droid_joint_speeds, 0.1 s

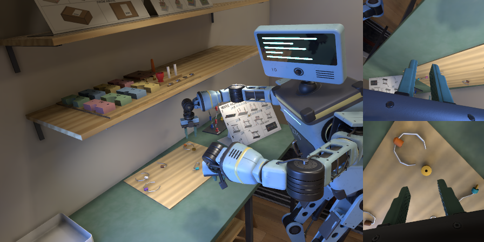R joints 102 54 -85 60 -94 84 89, 575 -506 119, 0 0 -100, -99 -11 0, 46. L joints 120 43 -99 95 122 -67 125, 504 126 229, -12 -52 -84, 98 -18 -3, 22. Torso joints 442. Base. Camera 637 1071 916, -1 -92 -40, -99 6 -12

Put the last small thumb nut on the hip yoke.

[-0.17, 0.02, -0.01, 0.02, -0.01, -0.17, -0.03, 0.59, 0.00, 0.00, 0.00, 0.00, 0.00, 0.00, 0.00, 0.80, 0.000, 0.000, 0.000, 0.00]
